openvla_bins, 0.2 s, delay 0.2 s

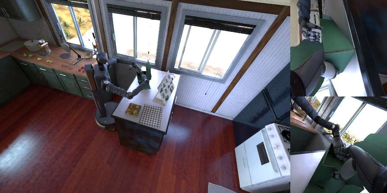R -47 -265 1951, -18 18 97, -17 -98 15, 50, tips 15 12 124, 21 77 125, 4 77 125, -13 79 122, -27 81 109. L -49 -372 2120, 65 35 67, -26 -73 63, 3, tips 2 -38 122, 21 -56 124, 4 -57 124, -12 -57 121, -27 -57 109. Base. Camera 1327, 4 -68 -73

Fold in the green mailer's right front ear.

116 124 131 128 128 128 123 128 128 128 128 128 128 128 128 128 128 128 128 128 128 128 128 128 128 128 128 128 0 128 128 128 128 128 128 128 128 128 128 128 128 128 128 128 128 128 128
